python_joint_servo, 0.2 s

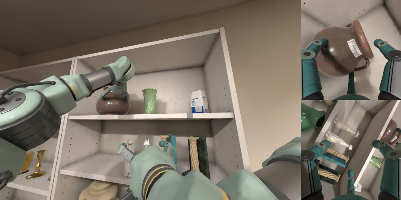R joints 128 8 -74 128 84 -114 135, 406 115 124, 88 47 -6, 5 3 100, 116, tips 0 -66 147, 57 33 147, -57 33 147. L joints 151 17 -114 46 -146 97 20, 591 349 389, 77 63 -13, 10 8 99, 129, tips 0 70 147, 64 -35 146, -65 -35 146. Torso joints 500. Camera 103 18 227, 95 24 21, 25 -97 0
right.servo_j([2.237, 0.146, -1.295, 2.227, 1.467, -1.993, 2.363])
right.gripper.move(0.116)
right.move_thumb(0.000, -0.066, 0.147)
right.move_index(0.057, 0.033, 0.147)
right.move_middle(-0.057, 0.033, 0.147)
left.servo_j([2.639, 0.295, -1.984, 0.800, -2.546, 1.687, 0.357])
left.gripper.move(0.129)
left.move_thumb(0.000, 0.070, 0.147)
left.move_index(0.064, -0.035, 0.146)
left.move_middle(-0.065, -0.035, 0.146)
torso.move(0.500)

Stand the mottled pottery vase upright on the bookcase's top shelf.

right.servo_j([2.237, 0.144, -1.295, 2.225, 1.467, -1.992, 2.363])
right.gripper.move(0.115)
right.move_index(0.056, 0.033, 0.147)
left.servo_j([2.633, 0.304, -1.987, 0.806, -2.556, 1.675, 0.370])
left.gripper.move(0.113)
left.move_index(0.055, -0.033, 0.148)
left.move_middle(-0.051, -0.031, 0.149)
